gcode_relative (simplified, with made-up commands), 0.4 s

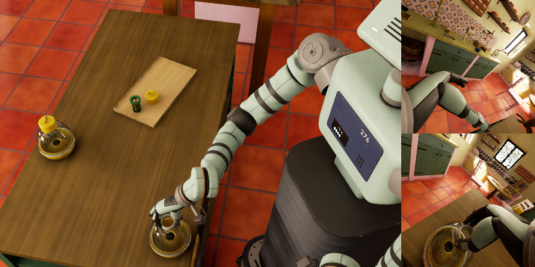R 534 -60 940, 8 14 -99, 91 -41 1, 33, tips 13 15 105, 18 58 105, 2 63 106. L 453 232 1129, 70 -66 -28, -60 -75 28, 81, tips 13 10 103, 18 -89 104, 3 -89 105. Base. Camera 600 435 1987, -19 -58 -79, -95 32 0

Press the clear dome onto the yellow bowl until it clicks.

T1 G91 G1 X-1.3 Y-6.0 Z7.5 A0.0 B0.0 C0.0 S46.4
T1 M100 (thumb) 0.0 -9.9 -0.7
T1 M100 (index) 0.2 10.7 0.2
T1 M100 (middle) 0.1 8.6 -0.8
